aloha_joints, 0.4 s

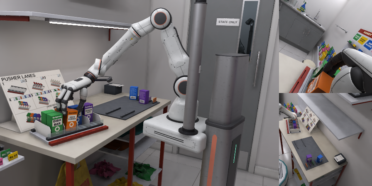R joints -28 18 117 67 53 -135, 453 426 119, 1 30 -95, 4 95 30, 58, tips 21 25 177, 34 105 178, 9 105 178, -14 61 80, -31 59 73. Torso joints 541. Base. Camera -583 1188 513, 61 -76 -22, -77 -63 5
[-0.497, 0.317, 2.049, 1.168, 0.919, -2.364, 0.43, 0.021, 0.025, 0.177, 0.034, 0.105, 0.178, 0.009, 0.105, 0.178, -0.014, 0.061, 0.080, -0.031, 0.059, 0.073, 0.541, 0.000, 0.000, 0.000]

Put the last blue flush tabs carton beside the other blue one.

[-0.497, 0.298, 2.046, 1.145, 0.923, -2.335, 0.53, 0.021, 0.019, 0.177, 0.034, 0.113, 0.178, 0.009, 0.113, 0.178, -0.014, 0.058, 0.086, -0.030, 0.055, 0.079, 0.541, 0.000, 0.000, 0.000]
